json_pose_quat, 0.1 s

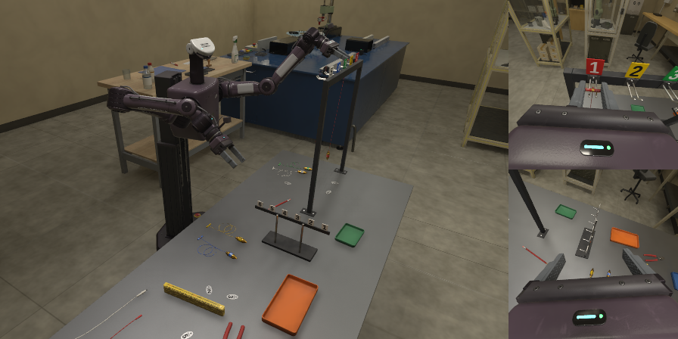R 426 -470 338, 77 -16 -61, 2 -96 28, 110. L 761 178 643, 89 -24 -38, -26 -97 0, 29. Base. Camera 799 -1629 979, -22 85 -48, 96 27 3
{"right": {"position": [0.426, -0.470, 0.338], "rotation": [0.124, 0.896, 0.071, 0.421], "gripper": 0.110}, "left": {"position": [0.761, 0.178, 0.643], "rotation": [0.071, 0.824, -0.107, 0.551], "gripper": 0.029}, "base": [0.000, 0.000, 0.000]}

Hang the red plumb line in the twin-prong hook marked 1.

{"right": {"rotation": [0.125, 0.895, 0.071, 0.422]}, "left": {"position": [0.769, 0.176, 0.637], "rotation": [0.071, 0.824, -0.107, 0.552], "gripper": 0.019}}
